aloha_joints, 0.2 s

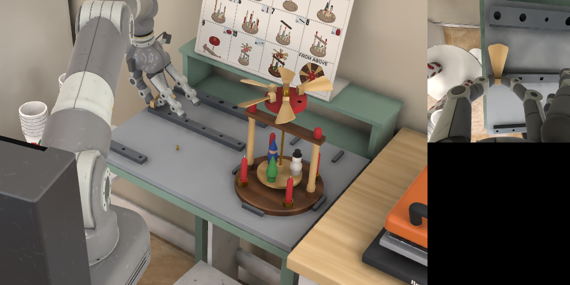R joints -18 72 -1 42 -27 75 105, 798 199 60, 7 -10 -99, -27 -96 8, 10, tips 0 -20 176, 30 122 159, 0 13 178, -30 120 161. Torso joints 791. Camera -658 -502 1095, 76 28 -59, 35 -94 2
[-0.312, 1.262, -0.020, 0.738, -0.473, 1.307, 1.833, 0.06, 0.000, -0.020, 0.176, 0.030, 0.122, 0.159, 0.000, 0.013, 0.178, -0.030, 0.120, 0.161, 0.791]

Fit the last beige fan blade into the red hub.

[-0.312, 1.262, -0.020, 0.738, -0.473, 1.308, 1.833, 0.00, 0.000, -0.012, 0.173, 0.030, 0.114, 0.165, 0.000, 0.002, 0.173, -0.030, 0.112, 0.167, 0.791]
